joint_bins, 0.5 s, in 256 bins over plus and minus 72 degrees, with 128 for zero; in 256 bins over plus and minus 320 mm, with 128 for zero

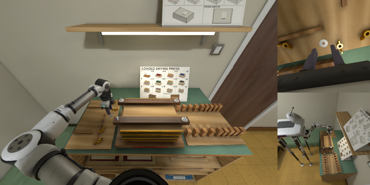R joints -73 89 89 98 -90 -91 67, 720 210 69, 0 0 -100, 100 -4 0, 38. Torso joints 669. Base. Head 0 39. Camera 256 0 612, 78 0 -63, 0 -100 0

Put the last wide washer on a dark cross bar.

128 124 134 128 132 134 128 88 128 128 128 128 128 128
